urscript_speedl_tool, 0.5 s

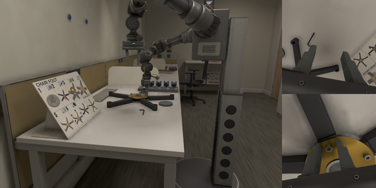R 46 375 1558, -1 100 2, -3 2 -100, 30. L -44 97 1127, 0 100 0, -97 0 -23, 50. Base. Camera 429, 0 24 97, 100 0 0

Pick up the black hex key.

speedl(in_tool([0.004, -0.015, -0.066, 0.00, -0.01, -0.15]), a=5) # right
rq_move(185) # right
speedl(in_tool([-0.068, -0.061, 0.208, 0.00, 0.00, 0.24]), a=5) # left
rq_move(185) # left
set_base([0.000, 0.000, 0.000])
